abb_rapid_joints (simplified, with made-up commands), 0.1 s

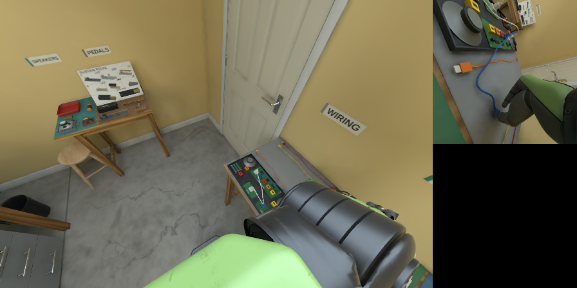R joints -29 47 34 36 11, 139 -664 27, 15 -53 -84, 96 27 0, 5, tips 15 33 125, 15 61 125, 6 44 74, -10 40 66. Torso joints 890. Base. Head -29 52. Camera 116 -36 836, 55 -30 -78, -48 -88 0
MoveAbsJ [-29.3,46.9,33.6,35.8,11.2], v10, fine, tool0;
g_MoveTo 4.7;
Set_thumb [14.7,32.9,124.5];
Set_index [15.4,61.3,125.3];
Set_middle [6.5,43.8,74.2];
Set_ring [-10.1,40.4,66.0];
Set_torso [889.6];
Set_base [0.0,0.0,0.0];
Set_head [-28.6,51.5];

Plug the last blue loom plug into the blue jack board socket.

MoveAbsJ [-28.2,46.3,31.3,37.2,9.9], v100, fine, tool0;
g_MoveTo 4.9;
Set_thumb [15.3,32.7,123.8];
Set_index [15.1,61.2,125.3];
Set_middle [6.5,43.1,74.1];
Set_ring [-10.1,40.4,66.1];
